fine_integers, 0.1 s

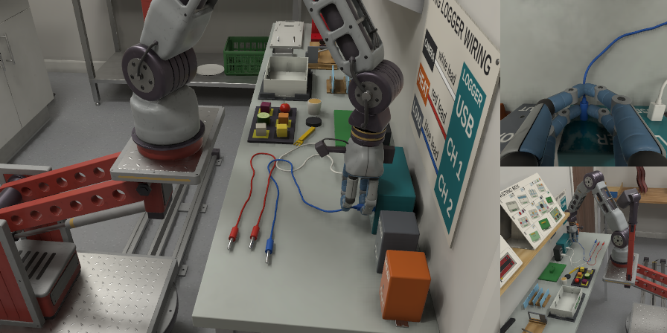R 725 -214 52, -4 0 -100, -5 100 0, 0, tips 18 -3 146, 18 6 147, -18 12 146, -18 -11 146. Base. Camera 624 -989 644, -11 83 -55, 99 12 -2
72462,-21430,5207,705,-30997,29,0,1835,-342,14607,1842,607,14699,-1842,1167,14569,-1842,-1115,14570,0,0,0

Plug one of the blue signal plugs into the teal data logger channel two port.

72381,-21490,5107,720,-30982,24,2613,1835,-2342,14707,1842,2707,14699,-1842,2667,14669,-1842,-2715,14670,1,0,1
